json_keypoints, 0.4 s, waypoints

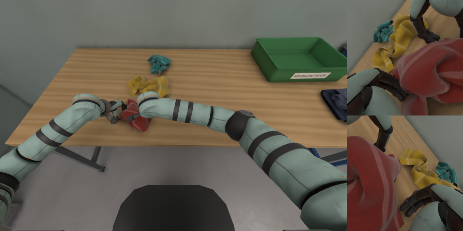R 502 114 19, 0 0 -100, 97 24 0, 40, tips 13 13 104, 18 66 105, 4 65 105. L 491 245 21, 0 0 -100, -97 24 0, 41, tips 12 -12 104, 18 -66 105, 3 -66 105. Base. Head 0 48. Camera 147 2 535, 55 0 -84, 0 -100 0
{"right": {"points": [502.0, 113.7, 139.5, 473.0, 106.4, 19.5, 530.8, 120.9, 19.5], "thumb": [12.7, 13.3, 104.3], "index": [18.0, 65.6, 105.2], "middle": [3.9, 65.5, 105.2]}, "left": {"points": [490.5, 244.6, 140.9, 460.8, 252.6, 20.9, 520.4, 237.8, 20.8], "thumb": [12.5, -12.3, 104.2], "index": [17.6, -66.3, 105.4], "middle": [3.4, -66.4, 105.5]}, "base": [0.0, 0.0, 0.000], "head": [-0.001, 0.839]}

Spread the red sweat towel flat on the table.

{"right": {"points": [502.0, 113.4, 129.0, 473.1, 106.2, 9.0, 531.0, 120.7, 9.0], "thumb": [12.9, 13.2, 104.3], "index": [18.0, 66.1, 105.2], "middle": [3.8, 65.6, 105.2]}, "left": {"points": [491.0, 245.7, 133.5, 460.8, 252.7, 13.5, 520.9, 238.1, 13.5], "thumb": [12.6, -12.0, 104.2], "index": [17.6, -66.9, 105.4], "middle": [3.4, -66.4, 105.4]}, "base": [0.0, 0.2, 0.000], "head": [-0.002, 0.839]}
